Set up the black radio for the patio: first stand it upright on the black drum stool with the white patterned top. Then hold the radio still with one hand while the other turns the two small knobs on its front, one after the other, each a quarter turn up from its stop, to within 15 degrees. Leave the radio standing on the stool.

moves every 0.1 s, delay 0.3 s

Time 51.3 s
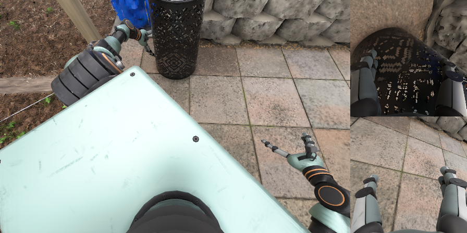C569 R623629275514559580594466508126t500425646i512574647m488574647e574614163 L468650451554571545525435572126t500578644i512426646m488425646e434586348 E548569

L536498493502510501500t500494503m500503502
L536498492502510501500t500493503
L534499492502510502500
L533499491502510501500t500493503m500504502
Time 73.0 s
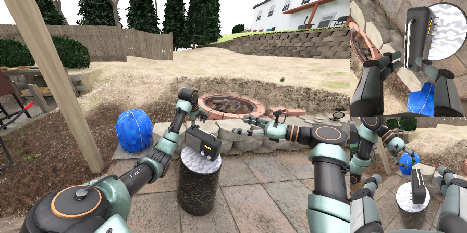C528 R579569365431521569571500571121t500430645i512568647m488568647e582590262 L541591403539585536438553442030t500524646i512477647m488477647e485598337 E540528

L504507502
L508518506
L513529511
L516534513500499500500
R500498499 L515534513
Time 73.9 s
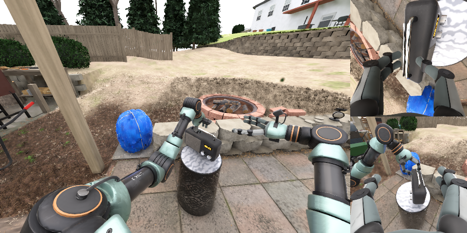C528 R578569364431521569571500571121t500430645i512568647m488568647e582591262 L547605408538585536439553441030t500524646i512477647m488477647e487601334 E540528

hold
L500499499
hold
Lt500496500i500505500m500505500
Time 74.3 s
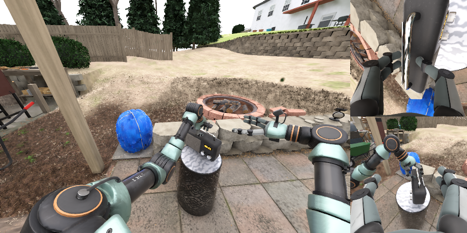C528 R579569364431521569571500571121t500430645i512568647m488568647e582590262 L550612411538585536439553441030t500524646i512477647m488477647e489601333 E540528

L500499499t500495500m500506500
L500500500t500495500i500505500
Lt500495500i500506500m500506500
Lt500495500i500505500m500506500
L500498499t500495500i500505500m500506500
Lt500495500i500506500m500506500
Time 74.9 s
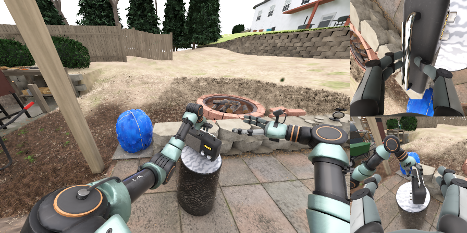C528 R579569364431521569571500571121t500430645i512568647m488568647e582590262 L551612411539585537439553441021t500520646i512481647m488482647e489602333 E540528

Lt500495500i500506500m500506500
Lt500495500i500506500m500501500
Lt500495500i500501499m500500499
Lt500495500
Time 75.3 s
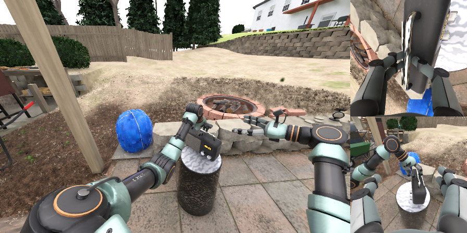C528 R579569364431521569571500571121t500430645i512568647m488568647e582590262 L551612412539585537439553441010t500514646i512487647m488487647e489601333 E540528

Lt500497498i500506498m500506498
Lt500490494i500513495m500513495
Lt500484490i500519492m500519492
Lt500481489i500518491m500517492
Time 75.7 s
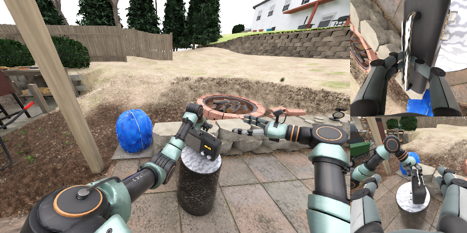C528 R578569364431521569571500571121t500430645i512568647m488568647e582590262 L551613412538585537439553441004t500509646i512488647m488487647e489601333 E540528

L500494499i500514493m500514494
L500489499t500484491i500511495m500510495
L500486499i500510496m500509496
L500483498
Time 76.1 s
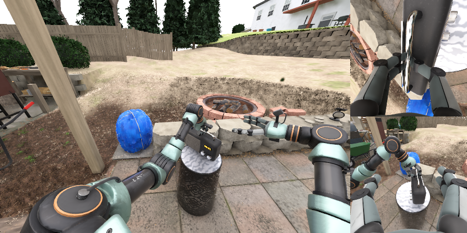C528 R578569364431521569571500571121t500430645i512568647m488568647e582590261 L551613411538585536439553441000t500506643i512496644m488496644e489602332 E540528

L499484498
L499487498
L499489498
hold
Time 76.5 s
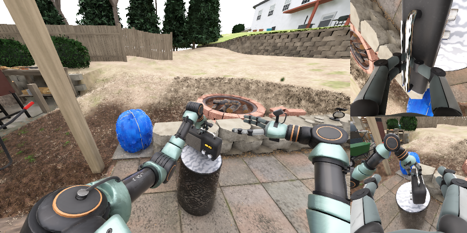C528 R578569364431521569571500571121t500430645i512568647m488568647e582590261 L551610411539585536439553441000t500506643i512496645m488496645e489600333 E540528

hold
hold
hold
hold
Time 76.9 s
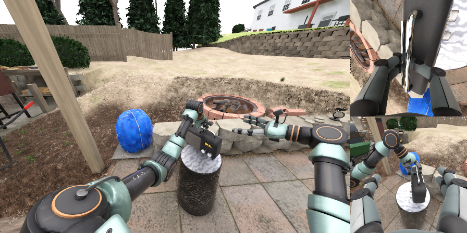C528 R578569364431521569571500571121t500430645i512568647m488568647e582590261 L550608411539585536439553441000t500506643i512496645m488496645e489599333 E540528

L499494497
hold
hold
L500494498
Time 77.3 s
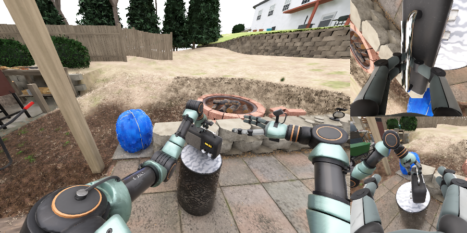C528 R578569364431521569571500571121t500430645i512568647m488568647e582590261 L551608411539585536439553441000t500506643i512496645m488496645e489599333 E540528

hold
hold
L499495496
L498495493500501501500
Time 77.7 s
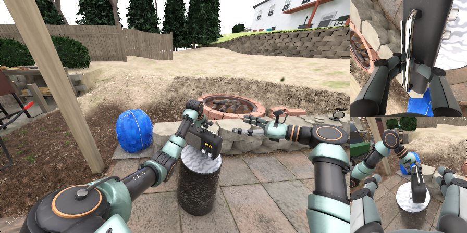C528 R578569364431521569571500571121t500430645i512568647m488568647e582590261 L551608411539585536439553441000t500506643i512496645m488496645e489599333 E540528

L497495488
L497495485500502500500
L496495481500502500500
L495495480500503500500
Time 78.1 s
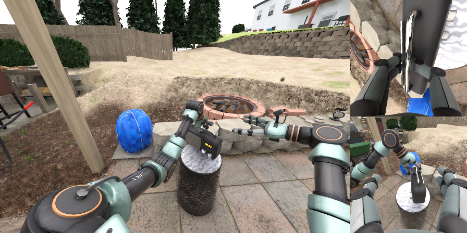C528 R578569364431521569571500571121t500430645i512568647m488568647e582590261 L550608410538585536438553442000t500506643i512496645m488496645e489600333 E540528

L495496479500503500500
L496496481500503500500
L497498485
L498500488500501500500
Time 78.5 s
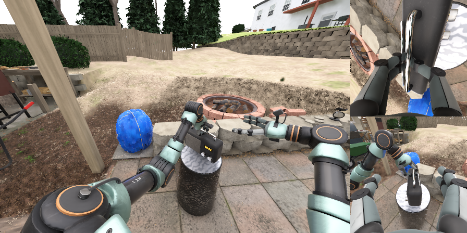C528 R578569364431521569571500571121t500430645i512568647m488568647e582590261 L549608403540585535436553444000t500506643i512496645m488496645e488604331 E540528

L498503492
L499503496
L499502498
L499501498
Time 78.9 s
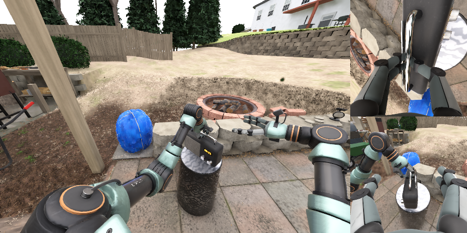C528 R578569364431521569571500571121t500430645i512568647m488568647e582590261 L548609398540585534435553445000t500506643i512496645m488496645e486608328 E540528

L499500498
L499499498
hold
L500496498
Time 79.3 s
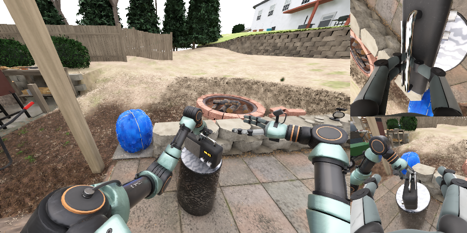C528 R578569364431521569571500571121t500430645i512568647m488568647e582590261 L548612397540585534435553445000t500506643i512496645m488496645e485610327 E540528

hold
hold
L501498500t500487493i500508496m500507497
L502498501t500495498i500503499m500502499
L502497501t500501500i500499500m500499500
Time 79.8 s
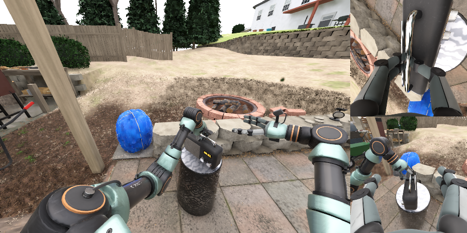C528 R578569364431521569571500571121t500430645i512568647m488568647e582590261 L548613397540585534435553445000t500506643i512496645m488496645e485610327 E540528

L500495500t500502500i500498500m500498500
L499494499t500503500i500497500m500497500
L497493497t500502499i500496499m500496500
L494488494499499498500t500512500i500484500m500484501
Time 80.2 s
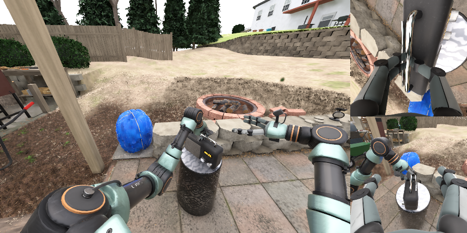C528 R578569364431521569571500571121t500430645i512568647m488568647e582590262 L549613398541585534435553445000t500508644i512495646m488495645e485610327 E540528

L492483491497497496500t500516500i500479500m500481501
L491483489494495492500t500517500i500478500m500482501
L493488489492493489500t500507500i500491500m500492500
L495492490490492488500t500499500i500499501m500498500
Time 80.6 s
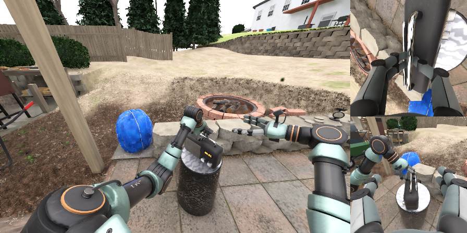C528 R578569364431521569571500571121t500430645i512568647m488568647e582590262 L548611397541585534436553445009t500516645i512489646m488489646e485610328 E540528

L496494491490491487500t500496500i500504501
L497495492490490486500m500501500
L497496491490490486500
L498496491490491486500
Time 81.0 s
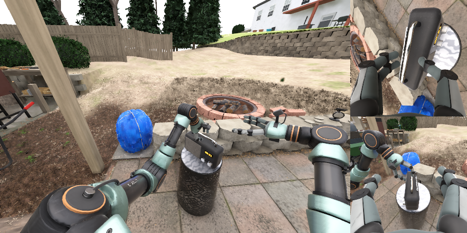C528 R579569364431521569571500571121t500430645i512568647m488568647e582590262 L545605393550581530449555434038t500529645i512472646m488474646e478610330 E540528

L499497491490491486500
L499498492490491486500
L499498492490491486500
L500497491490491486500
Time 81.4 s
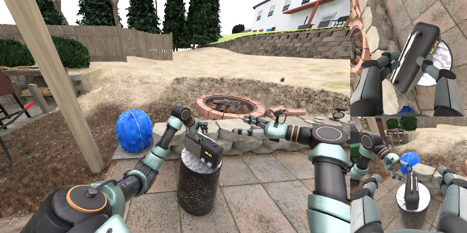C528 R579569364431521569571500571121t500430645i512568647m488568647e582590262 L545604390562574526471553420034t500526645i512475647m488475646e468612330 E540528

L501497490490491487500
L501497490490490486500
L500496490490490486500
L500496489490491486500
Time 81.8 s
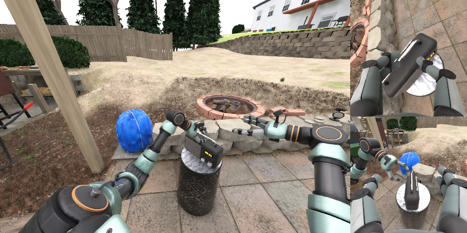C528 R579569364431521569571500571121t500430645i512568647m488568647e582590262 L545603387572565525491544411034t500526645i512475647m488475646e459615328 E540528

L501496488490491487500
L502496488490491487500
L502495488490491486500
L501494487490491486500
